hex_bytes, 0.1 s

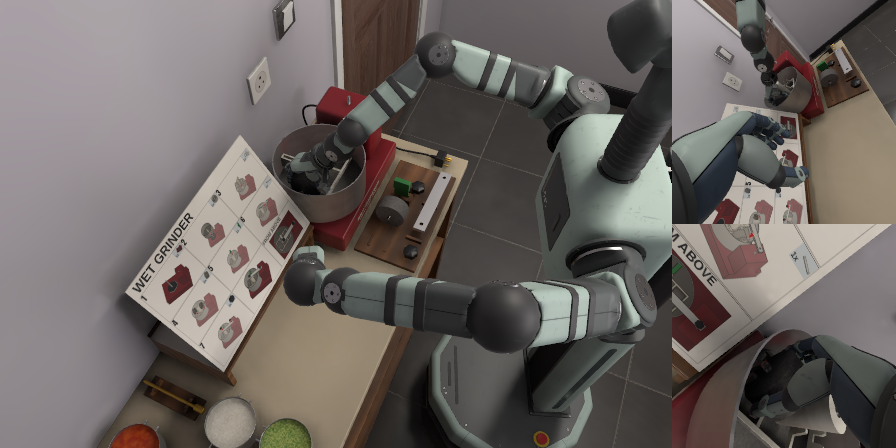R -116 1115 859, 3 100 3, -90 1 43, 74, tips 14 -4 105, 18 82 106, 4 82 106, -10 82 103. L -70 939 497, -1 100 0, 9 0 -100, 45, tips 12 -11 104, 18 -68 106, 3 -68 105, -10 -69 102. Base. Camera 2085, -3 83 55, 100 4 0

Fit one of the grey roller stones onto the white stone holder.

7FB7FA838800800800456800800800800800800800800800800800800800800800800800800712800800800800800800800800800800800800800800800
